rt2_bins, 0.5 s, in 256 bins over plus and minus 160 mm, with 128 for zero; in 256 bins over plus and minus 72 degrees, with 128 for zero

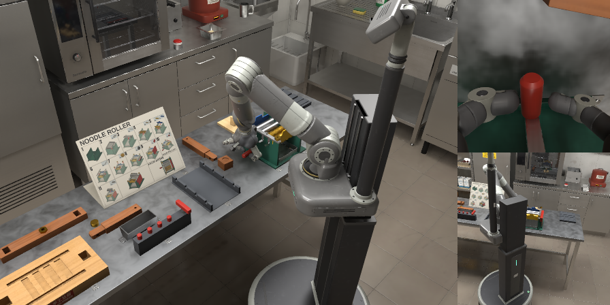R 295 -394 878, -11 -30 -95, 68 -72 15, 31, tips 0 -28 158, 30 124 157, 0 26 161, -30 122 160. Base. Camera 458 1280 2115, -4 -81 -59, -100 4 1

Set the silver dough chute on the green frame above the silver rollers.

0 145 143 143 128 128 128 204 128 128 128 128 128 128 128 128 128 128 128 128 128 128 128
